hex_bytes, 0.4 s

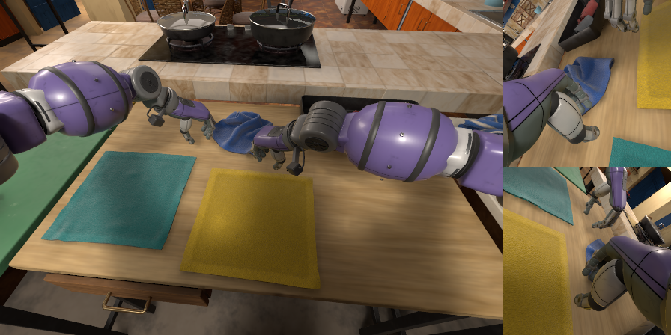R 44 430 401, 5 98 20, -79 -8 61, 34, tips 15 22 125, 21 71 125, 4 71 125, -13 71 122. L -153 430 496, -6 99 9, -85 -1 -52, 33, tips 15 -23 124, 21 -71 126, 4 -71 126, -13 -71 121. Base. Head 0 49. Camera 1306, 0 75 66, 100 0 0

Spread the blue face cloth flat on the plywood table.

7EF83B8287EE7EC7E7A698008008008008008008008008008008008007B67C982E80E7F77FFA70800800800800800800800800800800800800800800800800800
